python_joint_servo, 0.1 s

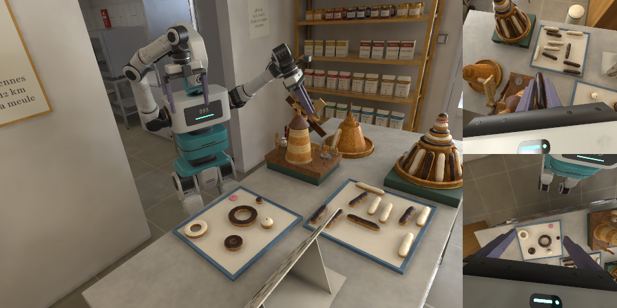R joints 158 10 -136 57 -23 111 -149, 416 -146 466, 0 0 -100, 0 100 0, 128. L joints 130 30 -103 65 -88 103 69, 588 306 378, 34 29 -89, 65 -76 0, 24. Torso joints 375. Base. Camera 1492 -469 822, -81 36 -47, 45 89 -11
right.servo_j([2.763, 0.170, -2.381, 1.001, -0.406, 1.937, -2.600])
right.gripper.move(0.128)
left.servo_j([2.261, 0.531, -1.793, 1.140, -1.544, 1.798, 1.199])
left.gripper.move(0.024)
torso.move(0.375)
base.move(0.000, 0.000, 0.000)

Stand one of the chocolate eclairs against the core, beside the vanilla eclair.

right.servo_j([2.763, 0.169, -2.380, 1.001, -0.406, 1.938, -2.599])
left.servo_j([2.271, 0.574, -1.784, 1.113, -1.552, 1.784, 1.067])
left.gripper.move(0.021)
